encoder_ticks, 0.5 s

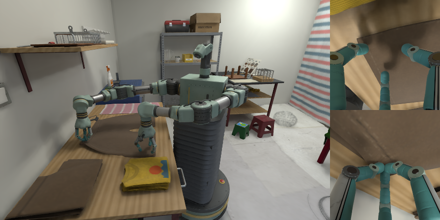R joints 81 62 -77 56 -129 102 93, 538 -596 815, 10 -2 -99, 67 74 5, 0, tips 0 -10 144, 6 3 142, -7 4 142. L joints 89 -16 -94 71 -122 103 8, 437 -192 815, 1 -1 -100, 69 -72 1, 65, tips 0 41 146, 35 -20 146, -35 -20 146. Torso joints 253. Base. Camera 1068 259 1379, -81 -43 -39, -46 89 -1
2965,2750,1169,2680,582,3213,3112,0,0,-10,144,6,3,142,-7,4,142,3066,1868,976,2851,662,3219,2140,65,0,41,146,35,-20,146,-35,-20,146,253,0,0,2048

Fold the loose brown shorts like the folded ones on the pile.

2965,2750,1169,2680,582,3213,3112,13,0,9,132,-16,-9,125,15,-9,125,3058,1864,969,2843,661,3215,2137,76,0,46,146,40,-23,146,-40,-23,146,253,0,0,2048
